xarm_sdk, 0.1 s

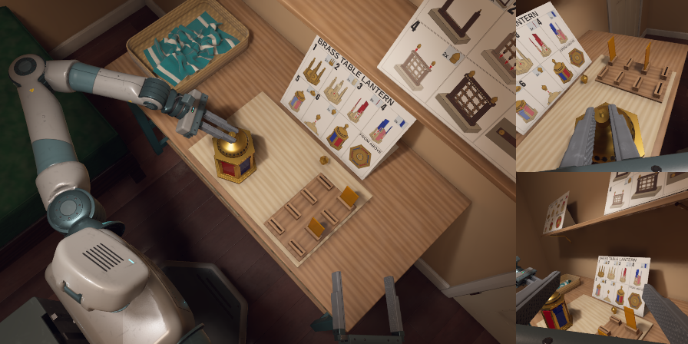R 470 -318 1198, 66 74 -7, 68 -64 -36, 128. L 532 224 1034, 46 -65 -61, -81 -58 0, 21. Base. Camera 212 -248 2166, 25 27 -93, 75 -67 0
right.set_servo_cartesian([470.3, -318.5, 1198.2, -101.1, -68.3, -31.4])
right.set_gripper_position(850)
left.set_servo_cartesian([531.8, 223.9, 1033.9, -179.9, -52.5, -54.6])
left.set_gripper_position(140)
base.move(0.0, 0.0, 0.0)

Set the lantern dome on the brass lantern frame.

right.set_servo_cartesian([470.4, -318.5, 1198.0, -101.1, -68.3, -31.4])
left.set_servo_cartesian([530.7, 223.7, 1032.6, -179.9, -52.4, -54.8])
left.set_gripper_position(3)
base.move(0.1, 0.0, 0.0)
